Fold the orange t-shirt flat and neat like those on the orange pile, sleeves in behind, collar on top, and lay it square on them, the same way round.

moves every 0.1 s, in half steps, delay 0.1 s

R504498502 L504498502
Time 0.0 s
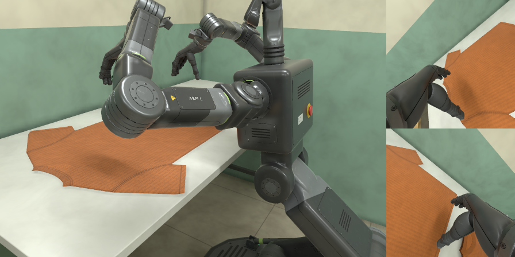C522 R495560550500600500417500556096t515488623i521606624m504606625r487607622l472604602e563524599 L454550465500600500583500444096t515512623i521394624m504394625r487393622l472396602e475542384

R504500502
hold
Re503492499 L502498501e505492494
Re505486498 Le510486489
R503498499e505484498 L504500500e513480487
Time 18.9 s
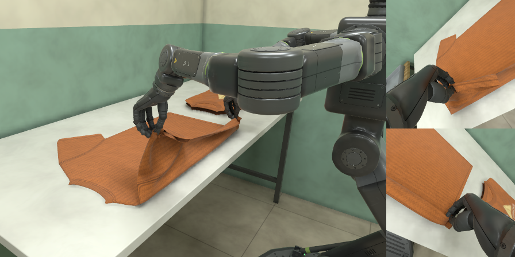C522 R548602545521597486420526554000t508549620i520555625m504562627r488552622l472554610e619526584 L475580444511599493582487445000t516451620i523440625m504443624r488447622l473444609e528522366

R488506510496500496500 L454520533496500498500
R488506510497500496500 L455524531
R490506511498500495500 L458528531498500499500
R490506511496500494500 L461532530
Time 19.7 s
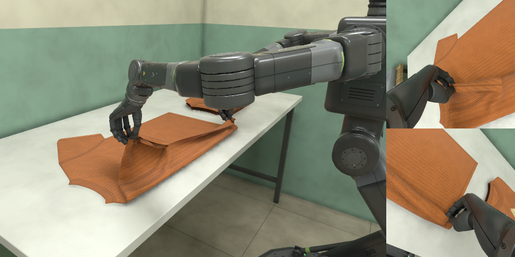C522 R543606548528594481422534552000t508549620i520555625m504562627r488552622l472554610e615528582 L457592456514599490582483445000t516451620i523440625m504443624r488447622l473444609e518528385

R492512507496500494500m501486494 L471546522498500499500e483514552
R495512506496500494500e486502493 L475548519e486518551
R495514506496500496500 L477548520498498499500
R495512506497500496500 L481550515
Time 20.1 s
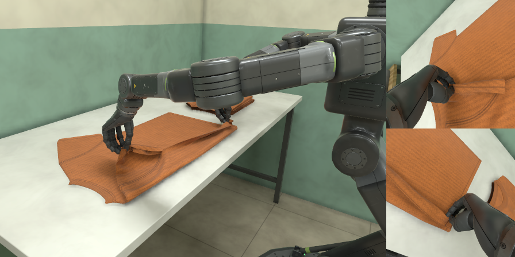C522 R541609550533592478423539551000t508549620i520555625m504562626r488552622l472554610e613529581 L451602460516598489581481445000t516451620i523440625m504443624r488447622l473444609e514532395

R497512505497500496500 L485546513498500499500
R501506503 L492528507
R502502501498500499500 L499508502
hold
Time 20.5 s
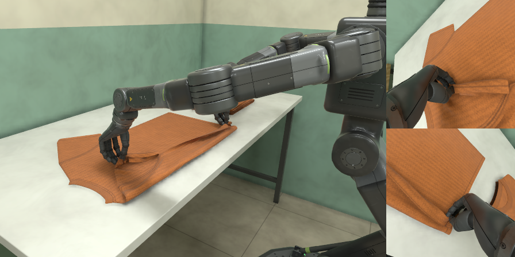C522 R540612551535591477425542550000t508549620i520555625m504562626r488552622l472554610e611530580 L447612463517598488581479446000t516451620i523440625m504443624r488447622l473444609e514537404

hold
hold
hold
R504498502
R504496500
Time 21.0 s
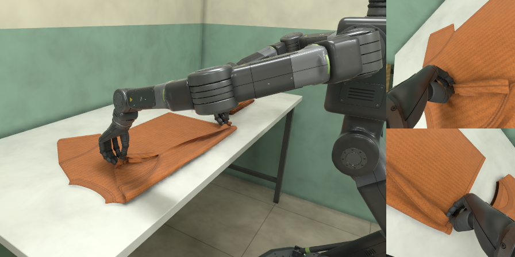C522 R540612551535591476425542550000t508549620i520555625m504562626r488552622l472554610e611530579 L447612463517598488581480446000t516451620i523440625m504443624r488447622l473444609e514537403

L504496500
hold
L503496499
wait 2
L505498498
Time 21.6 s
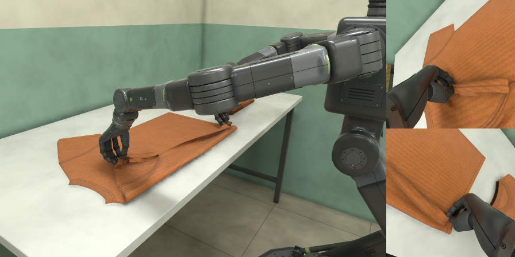C522 R540611551535591476425542550000t508549620i520555625m504562626r488552622l472554610e611530580 L447612463517598488581480446000t516451620i523440625m504443624r488447622l473444609e514537403

R503500499 L508500497
L510502494
R504502497 L512504495
R504502497 L512504495
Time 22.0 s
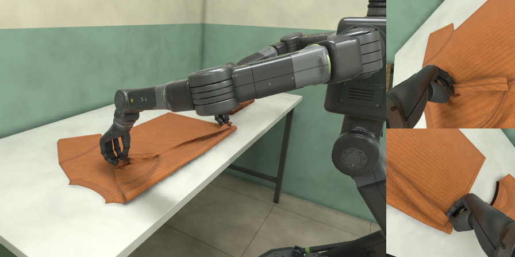C522 R540612550535591476425542550000t508549620i520555625m504562626r488552622l472554610e611530579 L448612462517598488581480446000t516451620i523440625m504443624r488447622l473444609e514537402

L511502496
R502500501501500503500t509518491i500486494m501488495r500501500l500501500 L505500498t502483491i497517493m500506498r500499500
R499498502504500504500t508503499i500494498m501492497r500504500l500504500 L502498501t500498499i497509497m500501500r500496500l500497500
R499498502505500507500t507487504i501504500m500498498r500508500l501506499 L498498504502500501500t499513503i498501499m500497501r500493500l500494500
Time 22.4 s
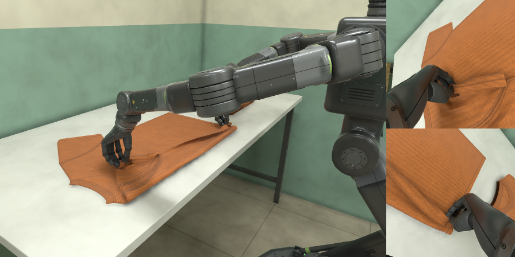C522 R540612550534591477424541551000t509549620i521554625m504562627r488553622l472555610e611531579 L449613461517598488581480446000t516452620i522440625m504443624r488446622l473444609e514538401

R499496502505500507500t506486505i500503501m500496499r500505500l500505500 L498496504t499515504i499501500r500495500
R498498504505500507500t508479505i500510501m500502499r500508500l500507500 L498496504501500503500t500520504i500496500m500493501r500492500l500493500
R498496504504500509500t503490502i500504501m501500500r500502500l500503500 L498494504503500504500t500511503i500497501m500497501r500497500l500497500
R498498504504500509500t501492500i500507500m500506500r500507500l500507500 L498496504t500509501i500493500m500493500r500493500l500493500
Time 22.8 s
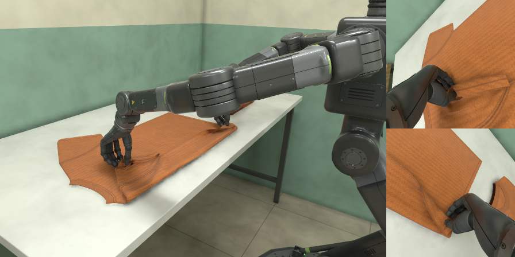C522 R539612551529594481422535552013t516533625i521560626m504560625r488560622l472562609e612530580 L448613462516598489582481445014t515468624i521439625m504438625r488438622l473437609e514538401

R498498504505500507500t499502499i500500499m500501500r500501500l500502500 L498496504501500503500t499500500i500498500m500499500r500499500l500498500
R499498502504500506500t499497499i500505499m500506500r500506500l500507500 L497496505501500503500t500504500i500494500m500494500r500494500l500493500
R499496502505500507500t499500500i500501500m500501500r500501500l500502500 L498496504501500503500t500499500i500499500m500499500r500499500l500499500
R499496502505500507500t500494500i500507500m500506500r500507500l500507500 L498496504501500503500t500506500i500494500m500494500r500493500l500494500
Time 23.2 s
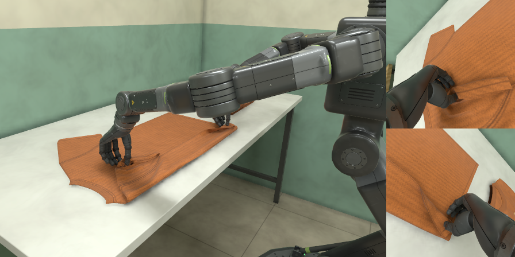C522 R538612552524596484420529553020t515530624i521564625m504564625r488565622l472567609e613530580 L447613463514599491582483445024t515473625i521434626m504434625r488434622l472431609e514538401

R498496504504500509500t500498500i500502500m500502500r500502500l500501500 L498496504503500504500t500500499i500499500m501500500r500499500l500500499
R498498504504500509500t500493500i500507500m500507500r500507500l500507500 L498496504t500506500i500494500m500495500r500494500l500494500
R498498504505500507500t500491500i500508500m500509500r500508500l500508500 L496496503501500503500t500507500i500493500m500493500r500493500l500492500
R491498509505500507500 L488494510502500505500t500508500
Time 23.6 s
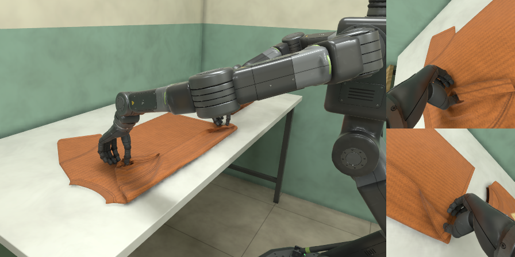C522 R537612552519597488419522554030t515524624i521570625m504570625r488570622l472572609e614530581 L446613463513599492582485445031t515476624i521430626m504430625r488429622l472427609e514538401

R480498517506500510500 L481494515504500506500l500496500
R474498521507500513500 L477494520505500507500
R471496522509500513500 L475494519504500509500
R472496520507500513500 L474494521506500510500
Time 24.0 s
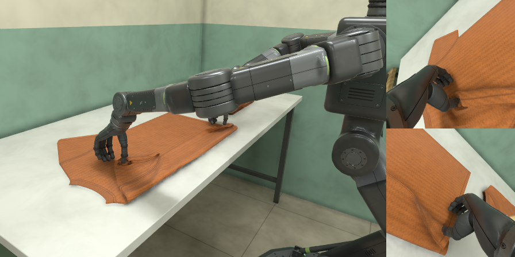C522 R532612556511599492418514555043t515518624i521576625m504576625r488576622l472578609e613531581 L442613466508600495583490445043t515483624i521424626m504424625r487423622l472421609e514539405

R472496520507500513500 L473494518506500510500
R472496520507500513500 L474494521505500507500
R471496522510500512500 L475494519505500507500
R478488518507500508500 L483484516506500510500
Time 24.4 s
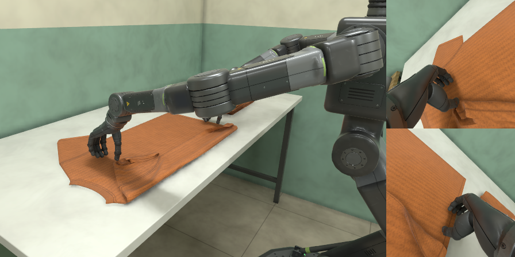C522 R525611560503600498417504555044t515518624i521576625m504576625r488576622l472578609e612532579 L435612471502600499583497444043t515483624i521424626m504424625r487423622l472421609e514541411

R485476513 L491472509507500513500e497488487
R489466508499500502500 L494464504508500515500e496482476
R490464506 L496462504511500514500
R489464508 L496464504509500513500
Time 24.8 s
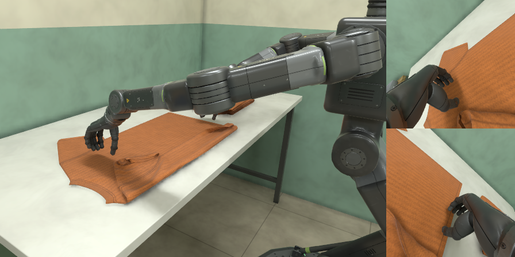C522 R521607563500600500417500555044t515518624i521576625m504576625r488576622l472578609e611531579 L432607473493600504583508445044t515483624i521424626m504424625r487423622l472421609e513539410

R488468510 L496466504507500513500
R494478508 L497476505506500510500
L501486503
hold
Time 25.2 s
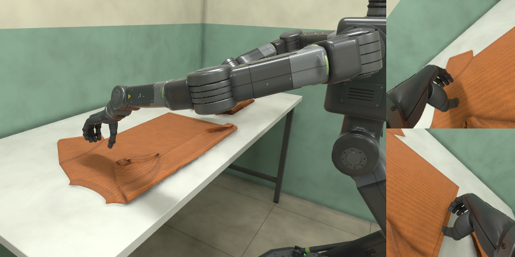C522 R519602564500600500417500555044t515518624i521576625m504576625r488576622l472578609e610528579 L430601474485598510582517445044t515483624i521424626m504424625r487423622l472421609e513538405

hold
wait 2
R500500473503500504500t500496500i500504500m500504500r500504500l500504500 L518500491t500504500i500496500m500496500r500496500l500496500
R497500447505500507500t500498500i500502500m500502500r500502500l500503500 L533502483t500502500i500497500m500497500r500498500l500497500
R495500433505500507500t500493500i500507500m500507500r500507500l501507500 L541502476t500507500i500493500m500493500r500493500l500493500
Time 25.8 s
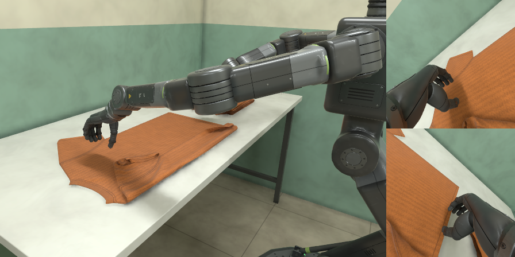C522 R519602563499600500417499555045t515517624i521576625m504577625r488577622l472579609e610528579 L432601474485598510582517445045t515483624i521424626m504423625r487423622l472421609e514538403

R496502436505500507500t500498500i500502500m500501500r500502500l501502500 L543502477t500502500i500498500m500498500r500498500l500499500
R496504436504500509500t500493500i500507500m500506500r500507500l500506500 L542502478t500507500i500494500m500494500r500493500l500494500
R495502437504500509500t500498500i500502500m500501500r500502500l500501500 L541500480t501502500i500498500m500499500r500498500l500499500
R495502437505500507500t500493500i500507500m500507500r500507500l500503500 L541502480t501507500i500493500m500493500r500493500l501496500
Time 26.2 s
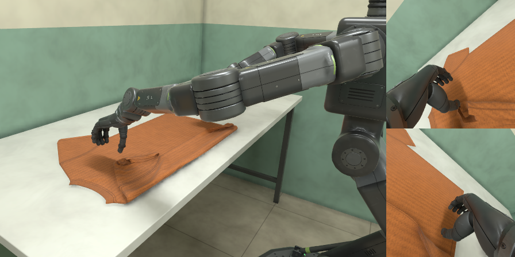C522 R517602549494600504417492555055t515512624i521582625m504582625r488582622l473585609e605531575 L440602469485598510582518445055t514488624i521418626m504418625r487418622l472415610e516537393

R496504440505500507500t500492500i500508500m500508500r500508500l501504499 L538504481t500508500i500492500m500492500r500492500l501495498
R499514453 L532512485l501495499
R503522468l500504499 L524520487l500496498
R504528479l499504499 L520524492
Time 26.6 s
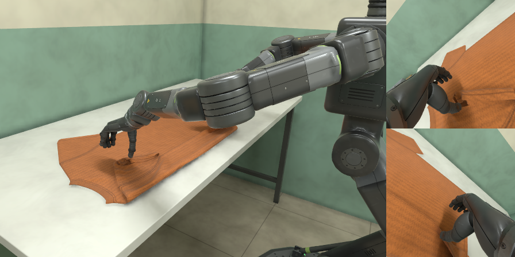C522 R516604536489599508417487555072t515504624i521591625m504590625r488591622l473590609e599534569 L447604465485598510582518445072t515497624i521409626m504410625r487409622l473410609e519538386

R504528482 L517522493l499497499
R505522489 L511518496e500502500
R507516499 L503514499
R506514505 L498510504
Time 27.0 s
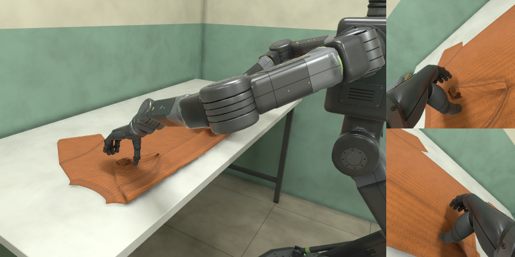C522 R516610533489599507417487555074t515502624i521592625m504591625r488592622l472593608e597538567 L450609463485598509582517445075t515498624i521409626m504409625r487408622l472406607e520539384

R506512510 L497512505
R508506515 L492506512
R513500522 L485500517
R515498528 L482496522
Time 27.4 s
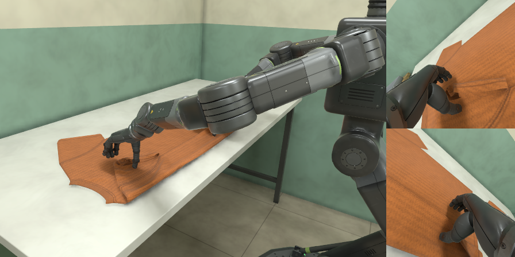C522 R517613534489599507418487555074t515502624i521592625m504591625r488592622l472593608e598539567 L449612464486599509582517445075t515498624i521409626m504409625r487408622l472406607e519540387

R514498529 L482496522
R513496527 L482496522
R515496528 L480496522
R516498526 L481496520
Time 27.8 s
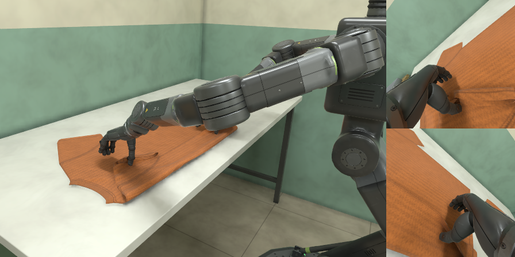C522 R520613540489599507417487555074t515502624i521592625m504591625r488592622l472593608e602538571 L444612469486598510582517445075t514498624i521409626m504409625r487408622l472406607e517541393

R515498528 L480496522
R515498528 L480496522
R515498528 L480496522
R515498528 L480496522
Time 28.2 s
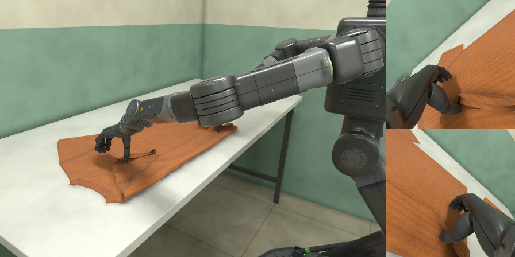C522 R523613547489599507417487555074t515502624i521592625m504591625r488592622l472593608e607537575 L439612474486599509582517445075t515498624i521409626m504409625r487408622l472406607e515542401

R513498527 L486498520
R512498526 L501498521
R511498528 L516496521
R508498529 L523496521
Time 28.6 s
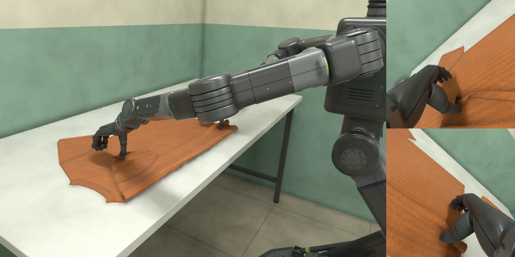C522 R525613552489599507417487555074t515502624i521592625m504591625r488592622l472593608e610536578 L437612478486599510582517445075t515498624i521409626m504409625r487408622l472406607e515542406

R507498530 L525496521e496498507
R508498529 L524498523
R507498530 L526496524
R505500530 L527498522
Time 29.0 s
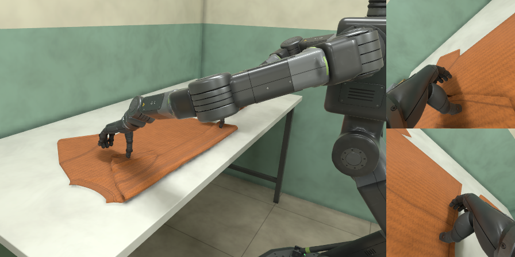C522 R526613558489599507417487555074t515502624i521592625m504591625r488592622l472593608e613535580 L441612482485598510582517445075t515498624i521409626m504409625r487408622l472406607e514542406

R505498527 L525498521
R500498522 L527498522
R493498519 L530496521
R490498515 L533496519
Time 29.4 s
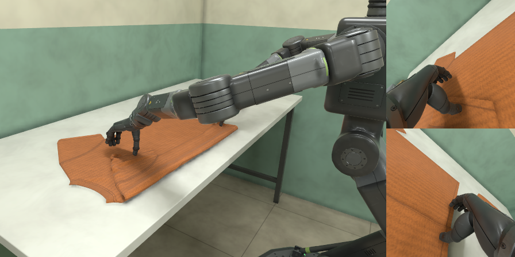C522 R527613563489599507417487555075t515502624i521592625m504591625r488592622l472593608e616534581 L446612487485598510582517445075t515498624i521409626m504409625r487408622l472406607e515544407

R490496515 L533498519
R490496515 L533498519
R488498514 L532498520
R490498515e491494496 L532496520
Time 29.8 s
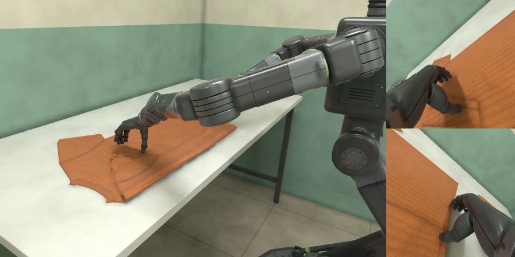C522 R524613567489599507417487555075t515502624i521592625m504591625r488592622l472593608e615534581 L452612491485598509582517445075t515498624i521409626m504409625r487408622l472406607e515545406

R490496515 L529494519
R488484514 L514484516
R486474511 L502474514
R486464511 L494466513
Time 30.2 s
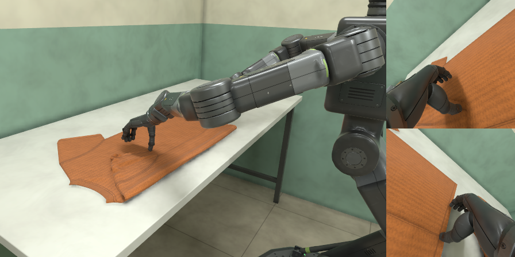C522 R521612570489599507417487555075t515502624i521592625m504591625r488592622l472593608e613533580 L457611495485598509582517445075t515498624i521409626m504409625r487408622l472406608e516546407

R486464511 L493464510
R486464511 L493464510e490476511
R487466509 L493466510e492480512
R493478505 L496480507
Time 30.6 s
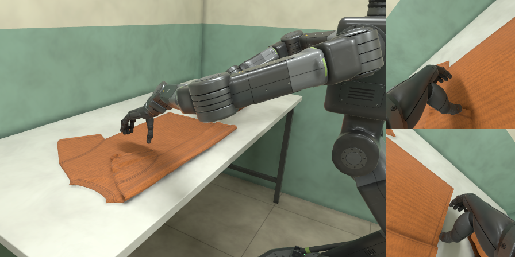C522 R518605572489599507417487555075t515502624i521592625m504591625r488592622l472593608e612529580 L455604498485598510582517445075t515498624i521409626m504409625r487408622l472406608e514542409

hold
L503498499
hold
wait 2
B502500500
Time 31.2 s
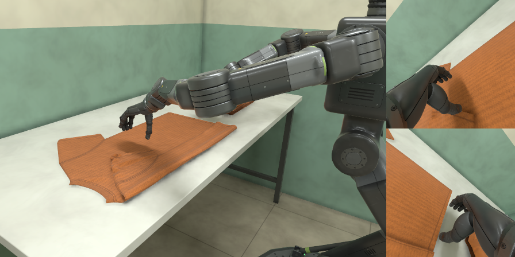C522 R516602573489599507417487555075t515502624i521592625m504591625r488592622l472593608e612527580 L455602498485598510582517445075t515498624i521408626m504409625r487408622l472406608e514541410

B510501500
B521502500
R496502503500500500500 B532503500
B540504500
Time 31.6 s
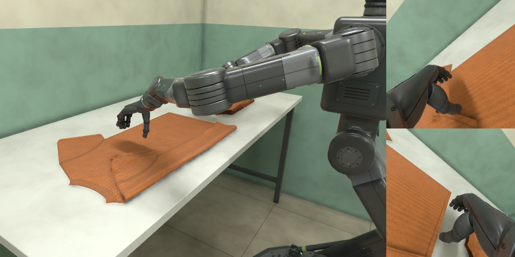C522 R512602575488599508418486555075t515502624i521592625m504591625r488592622l472593608e608527582 L451601501485598510582518445075t515498624i521408626m504409625r487408622l472406608e510541412

B547504500
B552505500
B555505500
B555505500
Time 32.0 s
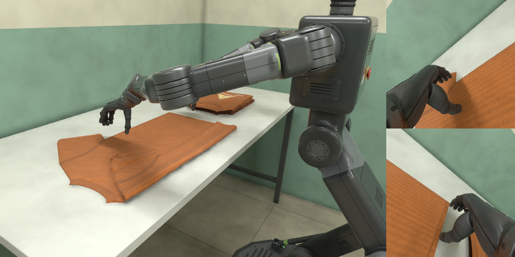C522 R493603586489599508418486555075t515502624i521592625m504591625r488592622l472593608e591527591 L431602511485598509582517445075t515498624i521408626m504409625r487408622l472406608e493541421

B553505500
L505494498500500500500 B551505500
B545504500
B535503500
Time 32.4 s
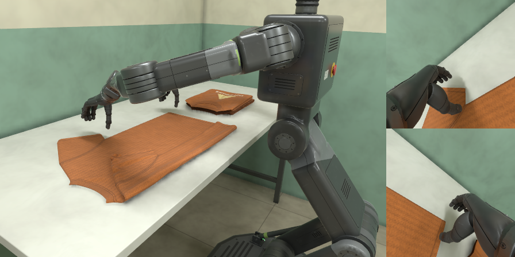C522 R473603597489599508417486555075t515502624i521592625m504591625r488592622l472593608e571527603 L411602522486599509582517445075t515498624i521408626m504409625r487408622l472406608e472541432

L505494498 B526503500
B516502500
hold
hold
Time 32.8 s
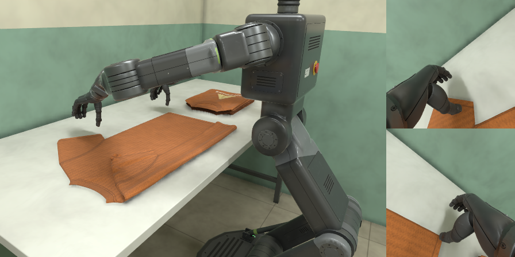C522 R464602601489599508418486555075t515502624i521592625m504591625r488592622l472593608e560527609 L402602526486599509582517445075t515498624i521408626m504409625r487408622l472406608e461541437

hold
hold
hold
hold
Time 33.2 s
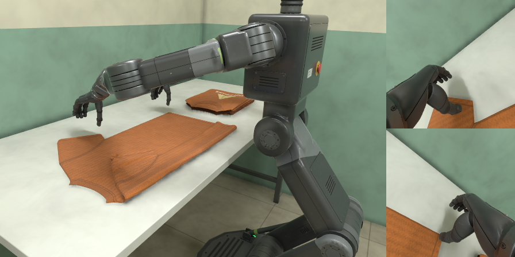C522 R465602601489599508417486555075t515502624i521592625m504591625r488592622l472593608e560527608 L403602526486599509582517445075t515498624i521408626m504409625r487408622l472406608e462541438

hold
hold
hold
hold
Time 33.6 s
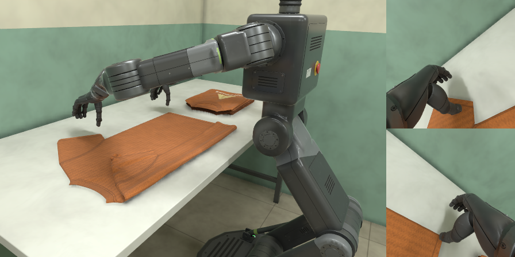C522 R464602601489599508417486555075t515502624i521592625m504591625r488592622l472593608e560527608 L403602526486599509582517445075t515498624i521408626m504409625r487408622l472406608e462541438

R506502496498500499500t500501500i500498500m500499500r500499500l500499500 L493500492498500499500t500499500m500501500r500501500l500501500
R513504493497500496500t500505500i500497500r500495500l500496501 L484504483497500496500t501495500i500501500r500505500l500505502
R519508489497500496500t501517500i499491501m500495500 L475508474496500494500t501483500i500507500m500504499
R520508487497500496500t500504500i500495500l500497500 L470508470496500494500t500496500i500504500m500505500l500506501
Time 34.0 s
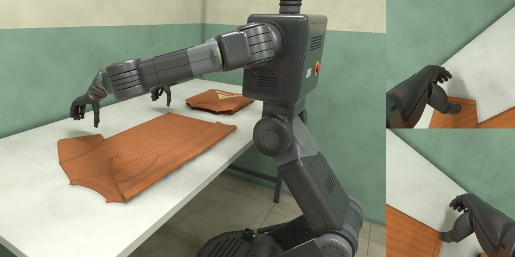C522 R466604600490599506417489555067t515507625i521588625m504590625r488589622l473587610e561527609 L399603523488599508582514445068t515493624i521410626m504410625r487411622l472410609e461540438

R522510487496500494500t500503500i500495500m500495500r500495500l500499499 L467508468496500494500t500496500i500504500m500505500r500505500l500505500
R522510487496500494500t499501500i500497500m500495500r500495500 L464510464495500493500t500499500i500504500m500505501r500505500l500504500
R525510486496500494500i500495500m500495500r500495500l499502499 L464512464495500493500m500505500r500505500l500504500
R526512484495500493500i500495500m500495500r500495500l499500498 L464512464495500493500t500496500i500506500m500505500r500505500l500505500
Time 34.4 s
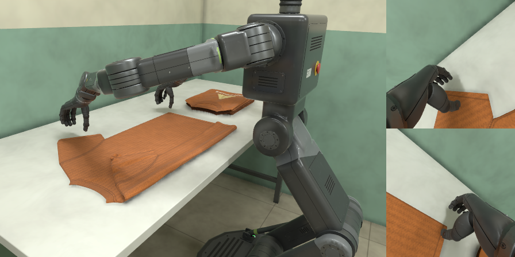C522 R470606597494600504417493555057t515511625i521583626m504584625r488584622l474583611e561528609 L393606517493600505583508444058t515489624i521415626m504416625r487416622l472415609e461540438

R522510487496500494500t500503500i500495500m500495500r500495500l499496498 L466510465495500493500t500497500m500505500r500505500l500505500
R520510487496500496500t500504500i500495500m500495500r500495500l499507498 L470510470495500493500t500496500i500505500m500505500r500505500l500504500
R519508489496500496500i500495500m500495500r500495500 L475508474496500496500i500505500m500505500r500505500l500504500
R516506490497500496500t500504500m500495500r500496500 L479506479497500496500t500496500i500505500m500505500r500504500
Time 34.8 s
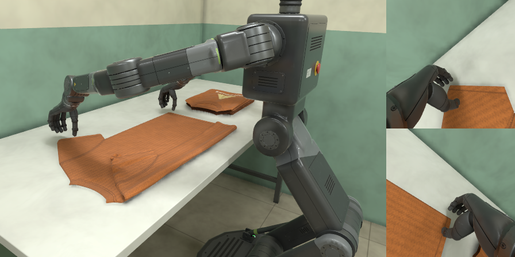C522 R475609594499600500417499556045t515516625i521576626m504577625r488577622l472588609e563528610 L385609509499600501583501444047t515484624i521422626m504422625r487422622l472422609e461541443

R510502494499500497500t500504500i500497500m500499500l501500500 L490502488i500503500m500501500
R505500498t501515498i500492499m500496499l500499500 Lt501487498i500507499m500504499
Rt500502500i500498500m500499500l500495500 Lt500499500i500501500m500501500
Rt500498500i500502500l500488500 Lt500494499i500504499m500503499
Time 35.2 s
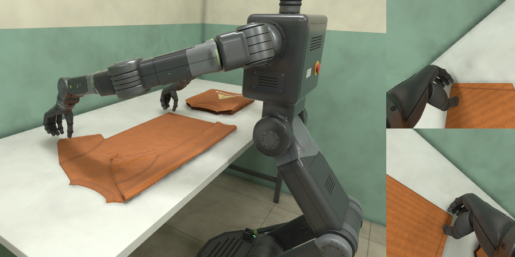C522 R476609593500600500417500556033t515524624i521570625m504574625r488575622l473588609e563528610 L384610507500600500583500444035t516477624i521427625m504426625r488425622l472423609e461541444

Lt499505500i500498500m500499500
Lt499503500
Rt500499500
hold
